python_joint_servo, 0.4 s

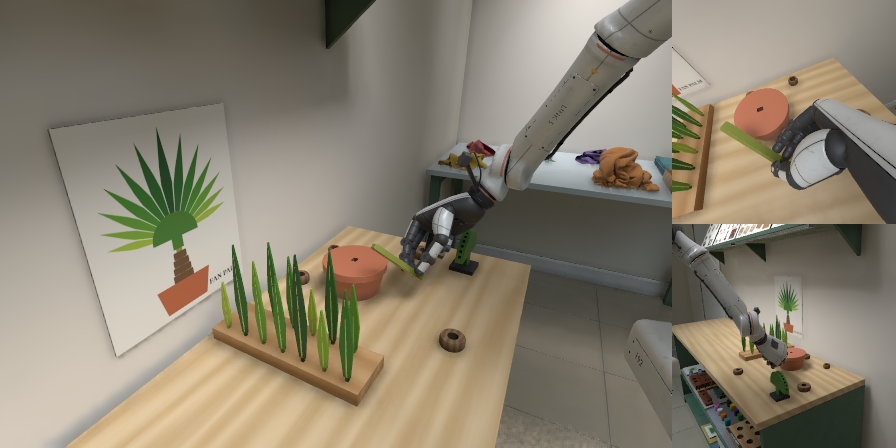R joints 53 30 116 60 44 -60, 522 -289 883, 28 65 -70, 68 -66 -33, 11, tips 22 48 177, 34 80 178, 9 80 178, -14 61 79, -31 59 72. Torso joints 539. Base. Camera 490 480 1315, 24 -88 -40, -96 -26 -1
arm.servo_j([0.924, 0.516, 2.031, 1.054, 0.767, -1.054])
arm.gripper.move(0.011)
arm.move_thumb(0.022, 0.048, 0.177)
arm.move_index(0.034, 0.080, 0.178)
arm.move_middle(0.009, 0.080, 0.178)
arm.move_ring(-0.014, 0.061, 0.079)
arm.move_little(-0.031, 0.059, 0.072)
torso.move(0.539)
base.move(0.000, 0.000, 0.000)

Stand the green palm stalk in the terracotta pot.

arm.servo_j([0.945, 0.542, 2.004, 0.990, 0.881, -0.780])
arm.gripper.move(0.000)
arm.move_thumb(0.022, 0.061, 0.173)
arm.move_index(0.033, 0.075, 0.176)
arm.move_middle(0.008, 0.074, 0.176)
arm.move_ring(-0.014, 0.062, 0.079)
arm.move_little(-0.030, 0.059, 0.072)
